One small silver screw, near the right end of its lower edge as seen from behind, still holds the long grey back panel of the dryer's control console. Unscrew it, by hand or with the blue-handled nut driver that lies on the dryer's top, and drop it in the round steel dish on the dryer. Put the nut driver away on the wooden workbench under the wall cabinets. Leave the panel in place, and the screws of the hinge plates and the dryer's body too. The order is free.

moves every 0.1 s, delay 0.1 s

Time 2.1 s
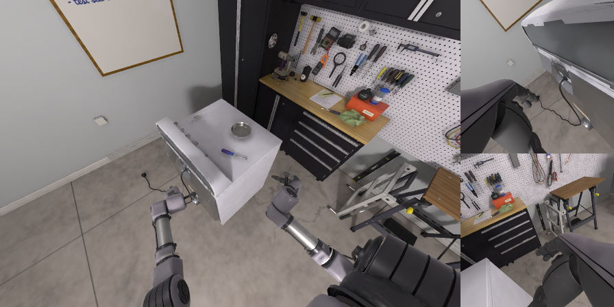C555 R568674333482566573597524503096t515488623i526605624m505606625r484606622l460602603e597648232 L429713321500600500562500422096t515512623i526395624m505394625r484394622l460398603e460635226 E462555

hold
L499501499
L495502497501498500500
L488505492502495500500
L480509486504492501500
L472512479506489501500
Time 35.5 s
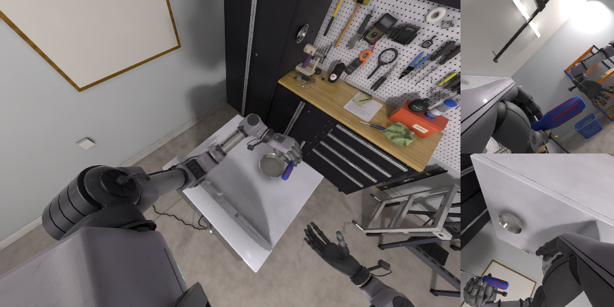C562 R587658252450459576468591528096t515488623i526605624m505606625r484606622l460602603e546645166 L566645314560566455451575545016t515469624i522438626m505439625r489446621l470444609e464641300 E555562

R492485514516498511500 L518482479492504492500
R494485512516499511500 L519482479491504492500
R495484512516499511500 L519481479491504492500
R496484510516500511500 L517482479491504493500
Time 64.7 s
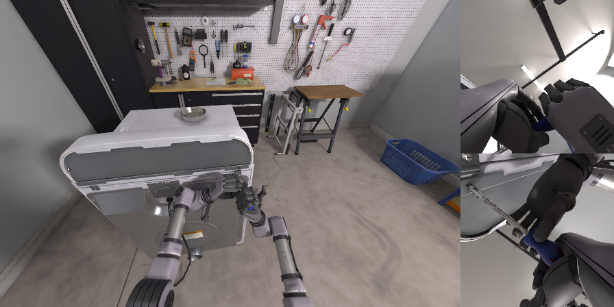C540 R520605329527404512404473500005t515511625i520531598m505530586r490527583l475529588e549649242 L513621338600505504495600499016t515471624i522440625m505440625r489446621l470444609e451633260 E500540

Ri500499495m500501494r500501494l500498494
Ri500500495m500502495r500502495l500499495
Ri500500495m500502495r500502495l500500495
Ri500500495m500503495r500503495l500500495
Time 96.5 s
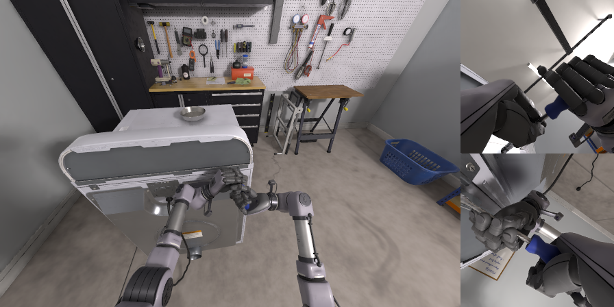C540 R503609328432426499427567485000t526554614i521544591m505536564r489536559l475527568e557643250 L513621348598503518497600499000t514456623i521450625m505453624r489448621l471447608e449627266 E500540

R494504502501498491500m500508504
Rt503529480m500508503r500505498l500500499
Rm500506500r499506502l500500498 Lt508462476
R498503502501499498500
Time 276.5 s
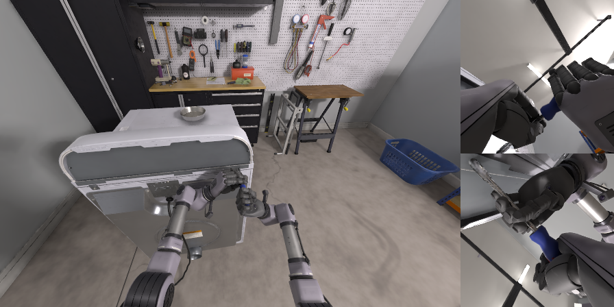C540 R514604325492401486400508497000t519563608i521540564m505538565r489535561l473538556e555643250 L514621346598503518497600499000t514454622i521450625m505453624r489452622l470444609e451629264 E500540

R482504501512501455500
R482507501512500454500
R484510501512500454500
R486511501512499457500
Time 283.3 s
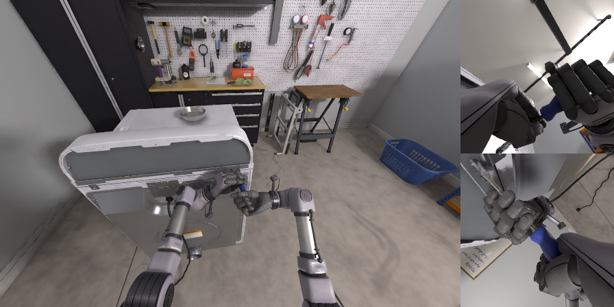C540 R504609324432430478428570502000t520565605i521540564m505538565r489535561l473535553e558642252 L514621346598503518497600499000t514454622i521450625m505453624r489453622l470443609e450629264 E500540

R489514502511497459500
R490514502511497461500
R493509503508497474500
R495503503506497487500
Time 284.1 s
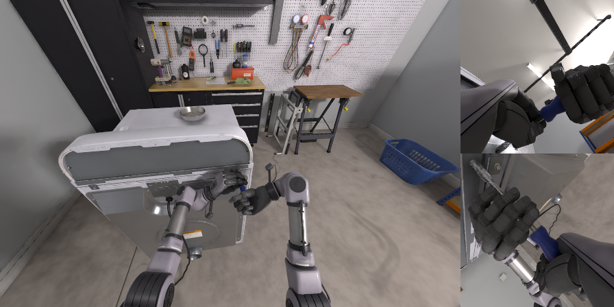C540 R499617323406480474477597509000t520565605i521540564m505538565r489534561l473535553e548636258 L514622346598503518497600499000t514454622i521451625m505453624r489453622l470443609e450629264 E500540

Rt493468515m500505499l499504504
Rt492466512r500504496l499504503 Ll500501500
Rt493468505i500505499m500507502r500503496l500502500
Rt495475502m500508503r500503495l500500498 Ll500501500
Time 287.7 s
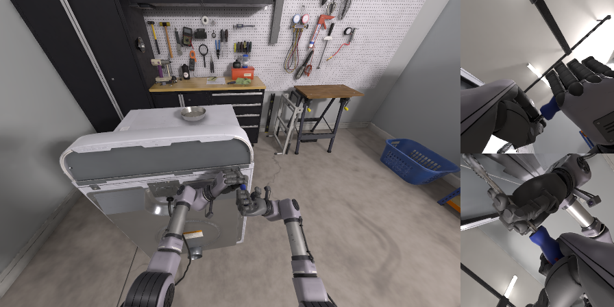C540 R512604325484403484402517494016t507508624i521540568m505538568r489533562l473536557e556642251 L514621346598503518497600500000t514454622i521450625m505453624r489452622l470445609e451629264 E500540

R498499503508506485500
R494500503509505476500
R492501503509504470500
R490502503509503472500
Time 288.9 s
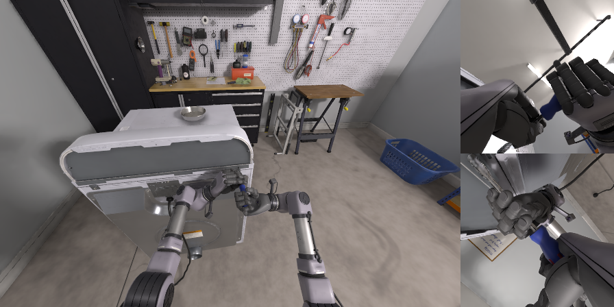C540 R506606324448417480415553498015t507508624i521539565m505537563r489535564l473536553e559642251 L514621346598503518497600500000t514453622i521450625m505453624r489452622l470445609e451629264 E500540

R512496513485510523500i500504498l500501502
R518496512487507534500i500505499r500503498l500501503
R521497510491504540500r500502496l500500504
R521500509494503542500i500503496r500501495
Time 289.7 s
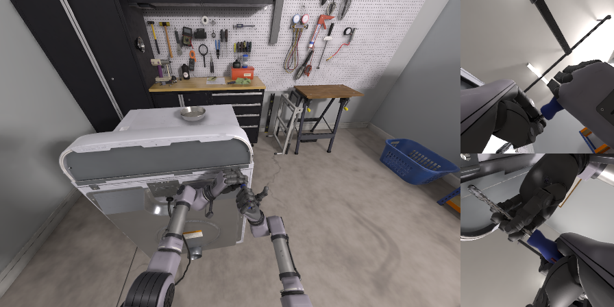C540 R521605329537408513407463499017t507508624i522542567m505539565r489536563l473536555e548648243 L514621346598503518497600500000t514453622i521450625m505453624r489452622l470445609e451629264 E500540

R507495496520511504500 Ll500503499
Ri500502495r500503495l500502499 Ll500503499
R506495502506506501500
Ri500502494l499503498
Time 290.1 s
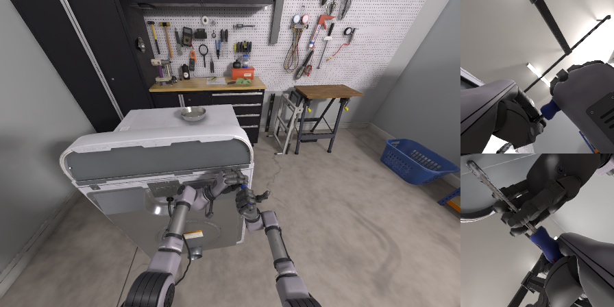C540 R522606326543410495410457498017t507508624i521541566m505539568r489535562l473536555e546641252 L514621346598503518497600500000t514453622i521450625m505453624r489452623l470445609e451629264 E500540

Ri500501493
Rt500498500m500502495
Rt503514500i500501492m500502493l500500499
Rt505530500m500501492r500503494l500499500
Rt507537496m500501491r500502493l500498500 Ll500502500
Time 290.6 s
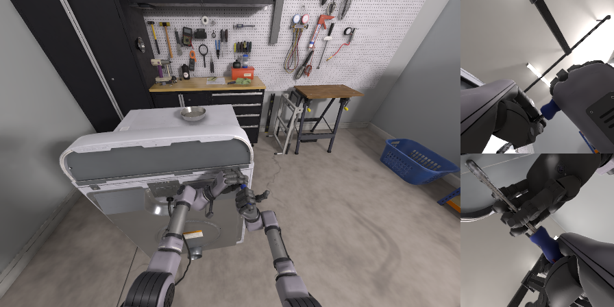C540 R522606326543410495410457497009t509515624i521540566m505539568r489535562l473537554e546641253 L514621346598503518497600500000t514453622i521450625m505453624r489452623l470445609e451629264 E500540

Rt508538490m500501490
Rt509538482m500501490l500499500
Rt508532480i500502494 Ll500504499
Rt507525480m500502492l500502500 Ll500504499
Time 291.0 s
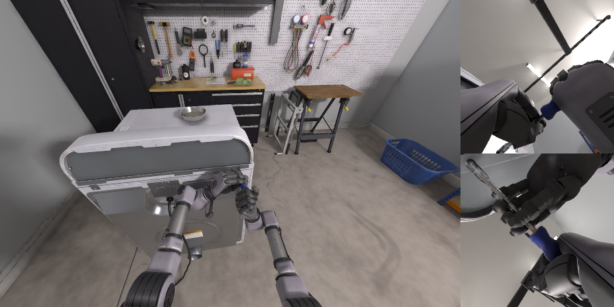C540 R522606326543410495410457498000t517556616i521540565m505537566r489534560l473535554e546640253 L514621346598503518497600500000t514453622i521450625m505453624r489452623l470445610e451629264 E500540

Rt507523480r500503496l499503500
Rt506522481m500502493r500504496l499504500
Rt506521481i500501493r500504497 Ll500503499
Ll500503499
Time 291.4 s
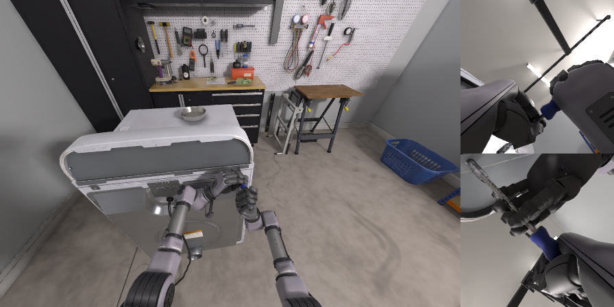C540 R522606326543410494410457498000t519562610i521541565m505537566r489535561l473537555e546641253 L514621346598503518497600500000t514453622i521450625m505453624r489452623l470445609e451629264 E500540

Ll500503499
R505495503505507497500 Ll500503499
R497493502507506480500
R488491501510506461500 Ll500502499
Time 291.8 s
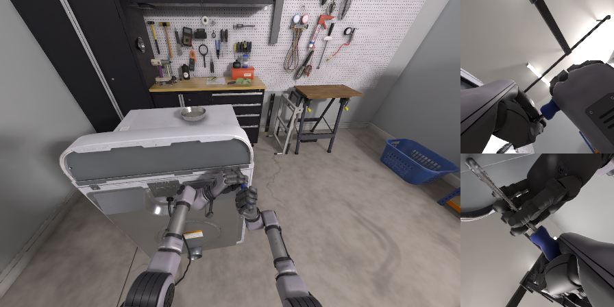C540 R521605326540409493408460497000t519562609i522541565m505537565r489535562l473538555e546640253 L514621346598503518497600500000t514453622i521450625m505453624r489452623l470446609e451629264 E500540

R484494500513505451500
R483498500513505450500
R481502500513504448500t506520482i500502498m500506500l501497499
R481506501513505448500t506521481i500504497m500507502l501495499 Ll500501500
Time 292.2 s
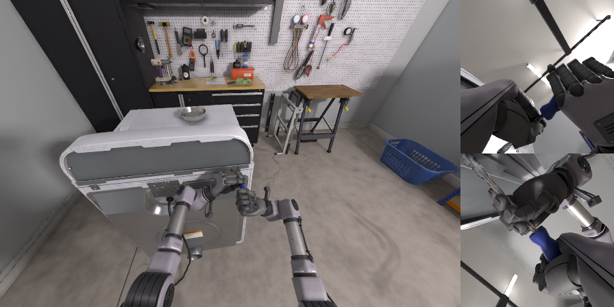C540 R511605324477404482403524495000t520562608i521540564m505536564r489535562l473538555e556642252 L514621346598503518497600500000t514453622i521450625m505453624r489452622l470445609e451629264 E500540

R482510501514503447500t506520481m500507503r500502494l501495498
R482514501513501447500t506520481i500503496m500507502r500502492l501497497 Ll500502499
R484516502512500448500m500508503r500502491l500500498 Ll500504499
R487518503511500452500l499503499 Ll500503499
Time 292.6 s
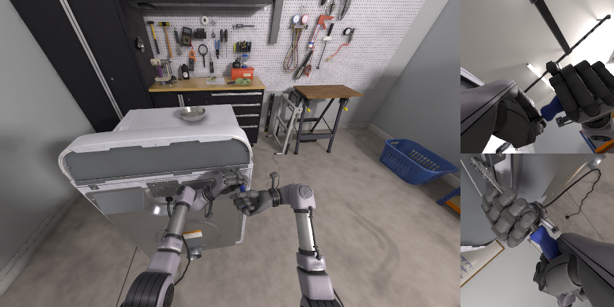C540 R502612323420447474444583503000t520564606i521540564m505537565r489535561l474533553e557640254 L514621346598503518497600500000t514454622i521450625m505453624r489453622l470444609e450630264 E500540

R491512503509499468500
hold
R497500503506496495500i500503497m500500490r499507504l500502503 Ll500502500
Ri500503496r499507504l499503504
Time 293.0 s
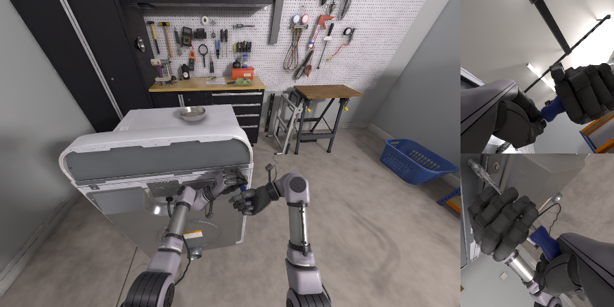C540 R499617323406479474476597508000t520564606i521540565m505540570r489532557l473535553e549636257 L514621346598503518497600500000t514454622i521451625m505453624r489453622l470444609e451629264 E500540

Rm500501491r499507504l499504504
Rt501503501i500503495m500501491r499507503 Ll500503499
R498498504506497499500t494472515m500500490r499507503l500502501 Ll500504499
Rt493469514i500502494r499507503l500499499 Ll500503499
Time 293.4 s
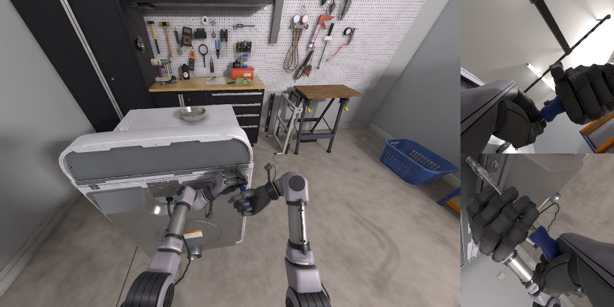C540 R499618323406480473478597506000t519560610i521539565m505537568r489533562l473538557e548636258 L514622346598503518497600500000t514454622i521451625m505453624r489452622l470444609e450629264 E500540

Rt493467511m500501491l500498496 Ll500503499
Rt494469505i500503496m500502494r499506501l501497495 Ll500503499
Rt495475502i500504498m500504496r500505499l500497495
Ri500505499m500505499r500504498l500498496 Ll500502499
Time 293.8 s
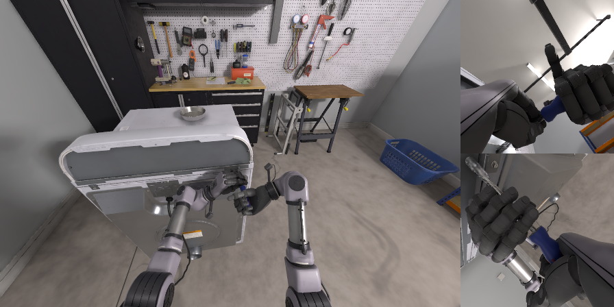C540 R499618323406481473478597506003t510519624i521538564m505535565r489533564l473535554e548636258 L514622346598503518497600500000t514454622i521451625m505453624r489452622l470444609e450629264 E500540

Ri501506500m500506500r500504497l500500497
Ri501506500m500507501r500504496l500502499
Ll500501500
Ll500501500
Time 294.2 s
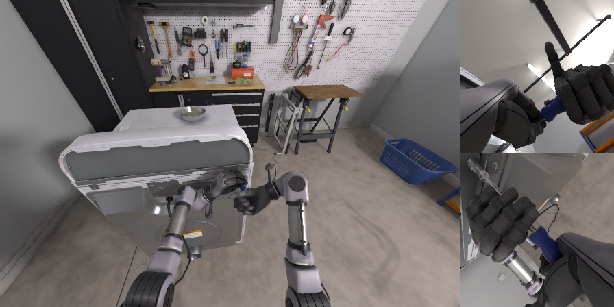C540 R499618323405481474478597507015t508508624i521540567m505537568r489532563l473535553e548636258 L514622346598503518497600500000t514454622i521451625m505453624r489452622l470444609e450629264 E500540

Ll500501500
hold
R497498504505498501500
R497496507502506506500 Ll500502499
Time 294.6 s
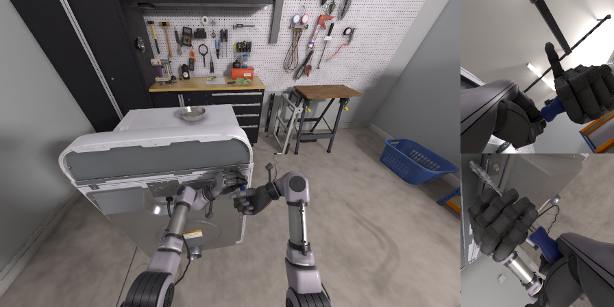C540 R500617323405481474479597508017t508508624i521541567m505539569r489534563l473536553e548636258 L514622346598503518497600500000t514454622i521451625m505453624r489452622l470443609e450629264 E500540

R498493511497514515500
R504488511493512532500
R511483510491507549500i500500491m500501491r500503495l500500504 Lr501507496l499500500
R519482509490503558500i500500491m500500490l500500506
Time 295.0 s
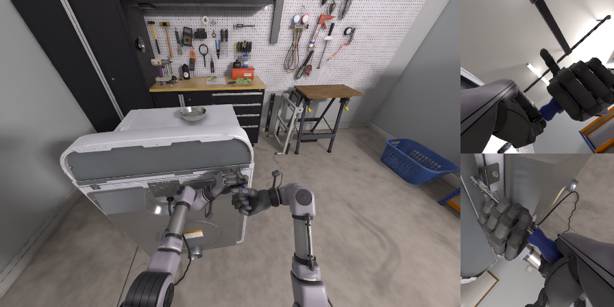C540 R500612326413452493451587507018t508508624i522542569m505540569r489534562l473536552e552642251 L514621346598503518497600500000t514454622i521450625m505453624r489452623l470444608e451629264 E500540

R523485509491500561500m500501490r500503494l500500506
R525489508493500561500i500500491m500501490
R526493508493501562500m500503494r500504497l500501499
R527498507493501561500i500501492m500504498r500505498l500501494
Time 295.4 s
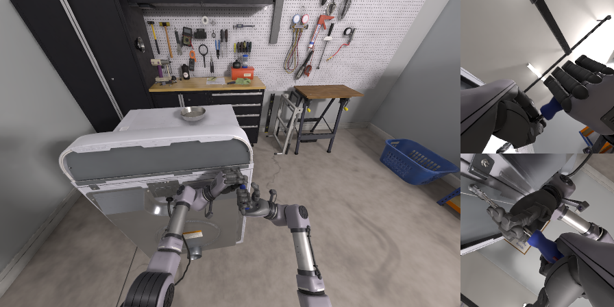C540 R512604328478403506403522499015t508508624i521540565m505537562r489535559l473536559e558648243 L514621346598503518497600499000t514453622i521450625m505453624r489452622l470443609e451629264 E500540

R527502506496502557500 Li498523487
R519502500510506537500i500504497m500506504r500504499l500500495
R511499495522512517500m500508503r500504497l500500496
R508496496519511506500i500505500m500508503
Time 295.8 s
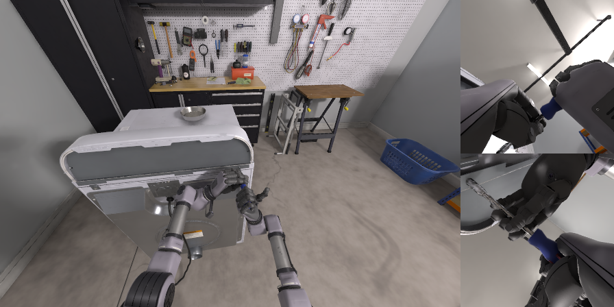C540 R522606328540409504409459499017t508508624i522541565m505539566r489537563l473536553e547646246 L514621346598503518497600499000t514453621i521449625m505453624r489452622l470443609e451629264 E500540

Ri500504497r500502492l500499499 Li498523488
R506493502507506501500i500503496m500504497r500501491l500499501
Ri500501494m500501493l500499502
hold
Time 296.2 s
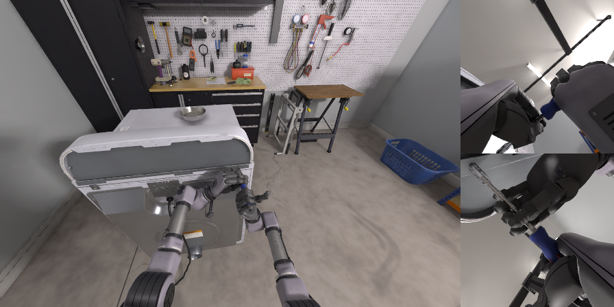C540 R522606327542410496409458499019t508508624i522542566m505541569r489536563l473536554e546641252 L514621346598503518497600499000t514453622i521449625m505453624r489452622l470443609e451629264 E500540

Rt499495500i500500497m500500495r500503495l500501500
Rt502509500i500502495m500502493r500503494
Rt505526500i500502494m500502492r500502493l500502499
Rt507537498i500501493m500502492r500501491
Rt508539491i500501493
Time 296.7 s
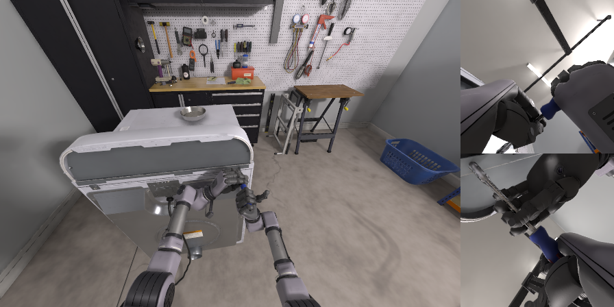C540 R522606326542410495409458499007t510517625i522541566m505538565r489535563l473537554e546641252 L514621346598503518497600499000t514453622i521449625m505453624r489452622l470443609e451629264 E500540

Rt509539483r500501491
Rt508533480m500504496r500501491l500499500
Rt506525482m500505498l500498501
Rt506522482i500502494m500505499l501497501
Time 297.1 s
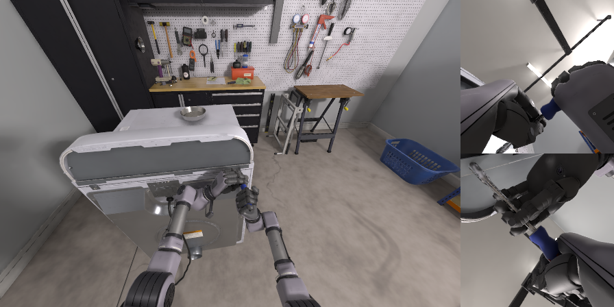C540 R522606326542409495409458499000t519558614i522541564m505537564r489534561l473537554e546641252 L514621346598503518497600499000t514453622i521449625m505453624r489452622l470443609e451629264 E500540

Rt506521482m500506500r500502491
Rt506521482l500499500
Rt505520482i500502493l500501499
hold
R503493503507505498500
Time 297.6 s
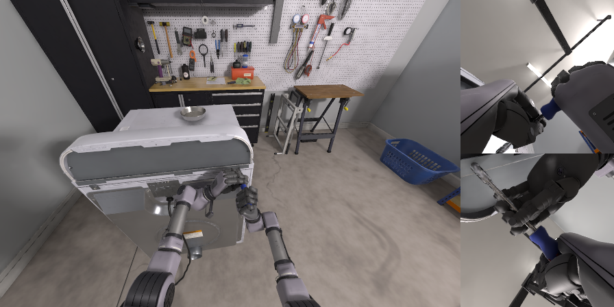C540 R522606326542409495409458500000t520563609i522541564m505538566r489534561l473535555e546642251 L514621346598503518497600499000t514453622i521449625m505453624r489452622l470443609e451629264 E500540

R496491502510504482500
R487489500513503463500
R483491500514503453500 Li498523487
R480495500515502451500
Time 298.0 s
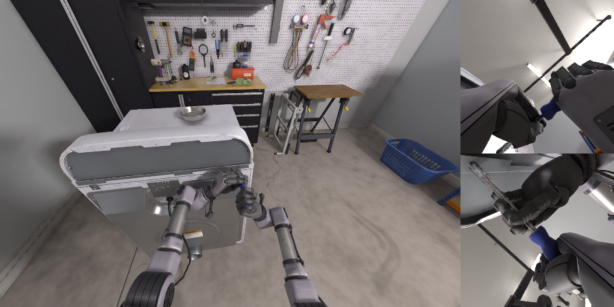C540 R517605326509401490400491498000t520563608i522541564m505538566r489535561l473535555e551643251 L514621346598503518497600499000t514453622i521449625m505453624r489452622l470443609e451629264 E500540

R478499499515501449500t505519482i500501500m500502498r500504498l500501500
R479504500514501448500t506520481i500503499m500504497r500505499l500502500 Li498522488
R480509500514500447500i500505499r500505499l499502500
R482513501514500447500t505520481m500505499l500502499
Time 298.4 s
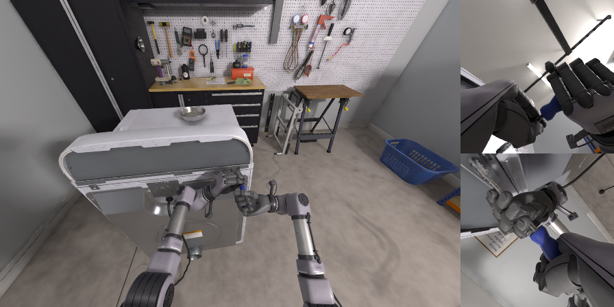C540 R506607324444420478418557499000t520564607i521540564m505537564r489535562l473537555e558643251 L514621346598503518497600499000t514454622i521450625m505453624r489453622l470443609e450629264 E500540

R485516502513499447500m500506500r500504496
R487518503512499449500r500503495l500500499
R492512503510499466500i500504498m500507501r500502493l500498500
R495504504507498485500 Ll500501500
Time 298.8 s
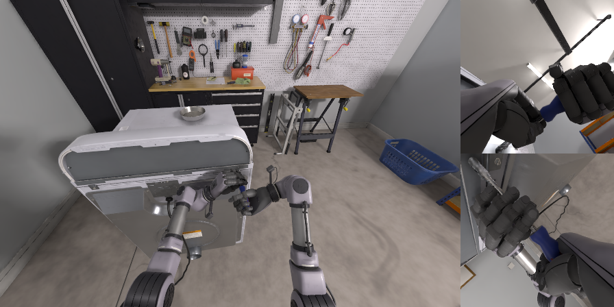C540 R500616323407474473471596507000t520565606i521540564m505537565r489535562l473537554e551637257 L514622346598503518497600499000t514454622i521450625m505453624r489453621l470442609e450629264 E500540

Ll500501500
Ll500501500
Rt499503501i500503499m500504498r500504497
Rt491472514i500504498m500505498r500504496l500501500 Ll500502500
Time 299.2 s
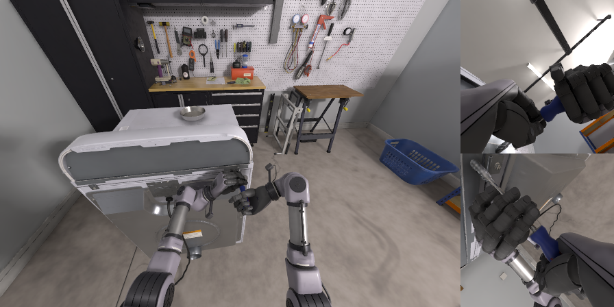C540 R499617323406479474476597508000t520564606i521540564m505537565r489535561l473536554e548636258 L514622346598503518497600499000t514454622i521450625m505453624r489453621l470442609e450629264 E500540

Rt491469515m500505499
Rt491466511m500506500r500503496
Rt493468505i500505499m500507502 Ll500503499
Rt495475502i501506500m500508503
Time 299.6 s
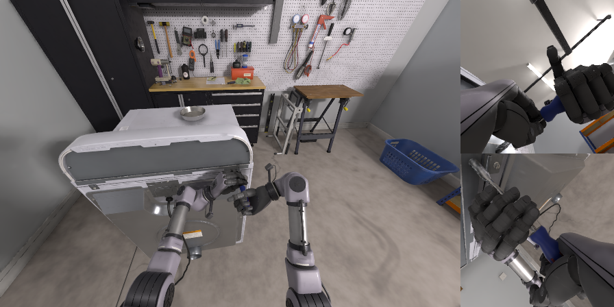C540 R499617323406480473477597508000t510529622i521539564m505537564r489534561l473536554e548636258 L514622346598503518497600499000t514454622i521450625m505453624r489453621l470443609e450629264 E500540

Ri501506501m500508503l500501501
Rm500508503r500503495 Ll500502500
Ri501506501m500508503
hold
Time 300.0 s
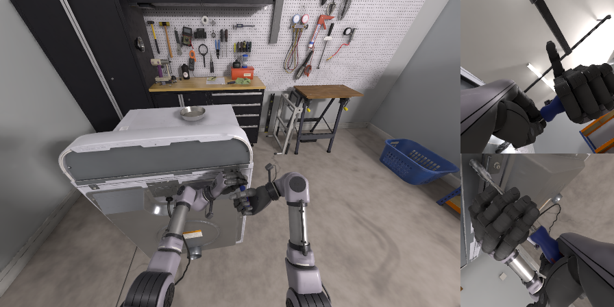C540 R499617323406480474477597508015t506509624i521541567m505537565r489535561l473537555e548636258 L514622346598503518497600500000t514454622i521450625m505453624r489453621l470443609e450629264 E500540

Ri500501494m500504498r500504497l500499499 Ll500503499
Ri500500491m500504497
hold
R497499504504498500500i500500491m500506500l500500499
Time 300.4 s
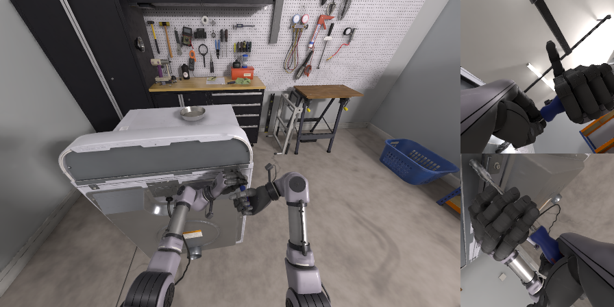C540 R499617323406480474477597508015t506509624i521540567m505536564r489534560l473536554e548636258 L514622346598503518497600500000t514454622i521450625m505453624r489453621l470443609e450629264 E500540

R498496508501506505500m500507502
R500493512498515513500i500500491m500508503l500501500
R505487512494514531500
R512482511491509548500
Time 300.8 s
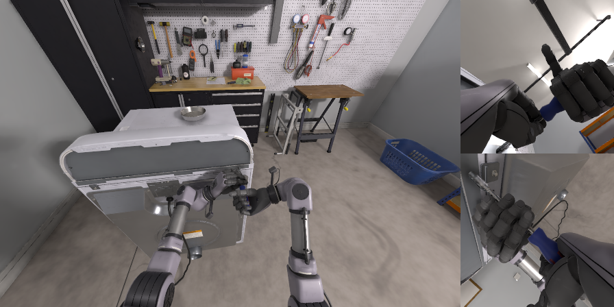C540 R499615325406466489465594507014t506509624i521539565m505537566r489534560l473536554e550640254 L514621346598503518497600500000t514454622i521450625m505453624r489453622l470443609e451629264 E500540

R519481509492504556500i500505498m500504496l500501501 Ll500502500
R524484509493502559500i501505499m500503494r500505499l500500502 Ll500501500
R526489509494501560500i501505499m500502492 Ll500501500
R527493509493501561500i500503496m500501491r500504496 Ll500502499
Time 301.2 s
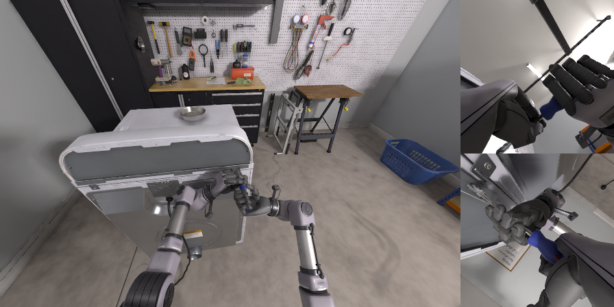C540 R508605328458409503409542500017t506509624i522542568m505540566r489536562l473536555e558648244 L514621346598503518497600500000t514453621i521450625m505453624r489453622l470444609e450629264 E500540

R526498508494501560500i500500492r500503494
R526503507496502558500r500502493l500500498 Li498523487l500501500
R519502501510506539500 Ll499500500
R511497495522511518500m500505503r500501494l500500498 Ll500501500
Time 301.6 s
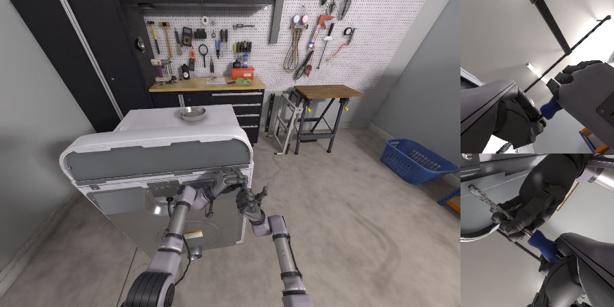C540 R521606329535407512406465500016t506509624i522542568m505537561r489536561l473536555e549648243 L514621346598503518497600500000t514453621i521450625m505453624r489453622l470444609e451629264 E500540

R508494496519510506500m500507504r500503495l500501498
R507495500511507502500i500501494m500508503 Ll500501500
Ri500500494m500508503r500503494 Ll500501500
Rm500508503r500502493l500502497 Li498523488
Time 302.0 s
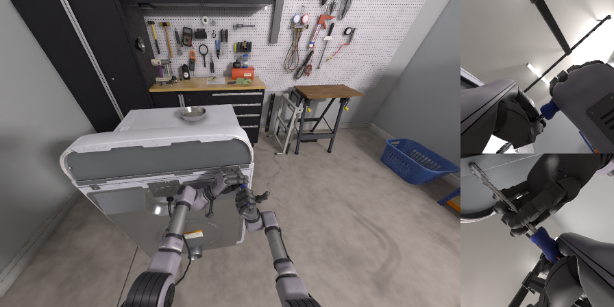C540 R522606327543410495410457499016t506509624i522541567m505537565r489536562l473536555e546641252 L514621346598503518497600499000t514453621i521449625m505453624r489452622l470444609e451629264 E500540

Rt500498500i500501496m500508503 Ll500502500
Rt503513500i500502494r500502492l500501497
R507494502506506500500t506530500i500502494m500503495 Li498523487l500502499
Rt507536497i500501493m500501492 Ll500503499
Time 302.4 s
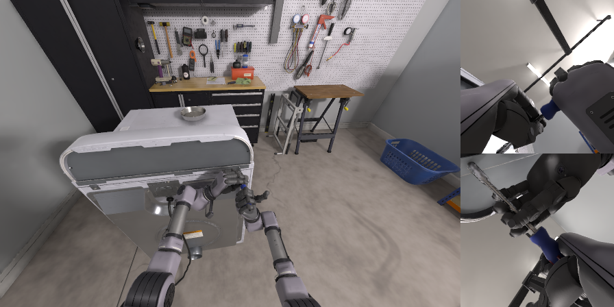C540 R522606327543410495410457498011t507515624i521540566m505542571r489535561l473537554e546641252 L514621346598503518497600500000t514453621i521449625m505453624r489452622l470445609e451629264 E500540

Rt508537491i500501493l500501499
Rt509537483i500501493l500501500 Ll500501500
Rt509532479r500503495l500501501 Ll500502500
Rt507525480i500502494r500504496l500501502
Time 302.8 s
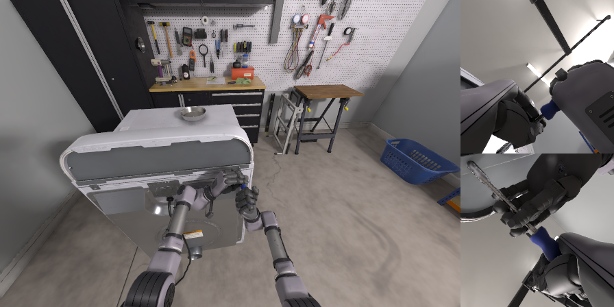C540 R522606327544410495410456498000t516557615i521540565m505540569r489534560l473536554e546641252 L514621346598503518497600500000t514453621i521449625m505453624r489452622l470445609e451629264 E500540

Rt507523480r500504497l500501502
Rt507521481i500502493 Ll500503499
Rt507521481 Ll500503499
Ll500503499
hold
